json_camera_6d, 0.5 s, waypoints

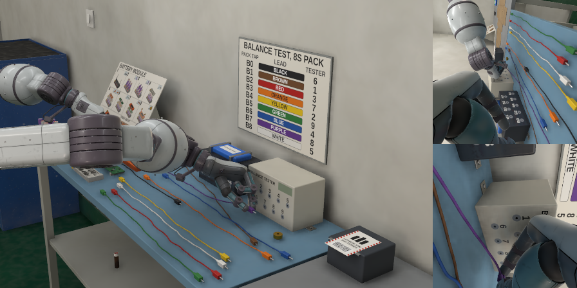R 89 172 1673, 44 78 -44, 87 -25 43, 0, tips 19 44 153, 24 71 155, 9 54 81. L -329 -43 1973, 69 45 57, -55 -18 82, 5, tips 21 -40 153, 24 -76 155, 8 -55 93. Base. Camera 763, 0 -95 -32
{"right": {"position": [0.089, 0.172, 1.673], "rotation": [-0.223, 0.573, 0.788, 0.871, -0.247, 0.426], "gripper": 0.000, "thumb": [0.019, 0.044, 0.153], "index": [0.024, 0.071, 0.155], "middle": [0.009, 0.054, 0.081]}, "left": {"position": [-0.329, -0.043, 1.973], "rotation": [-0.473, 0.872, -0.124, -0.550, -0.182, 0.815], "gripper": 0.005, "thumb": [0.021, -0.040, 0.153], "index": [0.024, -0.076, 0.155], "middle": [0.008, -0.055, 0.093]}, "base": [0.000, 0.000, 0.000]}

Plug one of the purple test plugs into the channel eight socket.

{"right": {"position": [0.110, 0.154, 1.623], "rotation": [-0.406, 0.602, 0.688, 0.665, -0.322, 0.674], "gripper": 0.000, "thumb": [0.024, 0.062, 0.147], "index": [0.028, 0.053, 0.149], "middle": [0.009, 0.056, 0.079]}, "left": {"position": [-0.329, -0.043, 1.972], "rotation": [-0.473, 0.872, -0.124, -0.550, -0.183, 0.815], "gripper": 0.005, "thumb": [0.022, -0.039, 0.153], "index": [0.023, -0.076, 0.155], "middle": [0.008, -0.055, 0.093]}, "base": [0.000, 0.000, 0.000]}
